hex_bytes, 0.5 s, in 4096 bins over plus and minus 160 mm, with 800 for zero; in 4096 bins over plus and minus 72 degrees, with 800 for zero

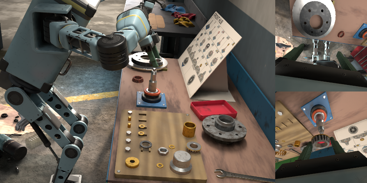R 115 479 1252, 45 88 -11, 23 1 97, 59. L 58 445 1702, -22 94 -27, 6 -26 -96, 110. Base. Camera 654, 3 45 89, 100 -7 0

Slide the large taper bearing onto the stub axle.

87D85C8658008008008CE800800800800800800000800800800
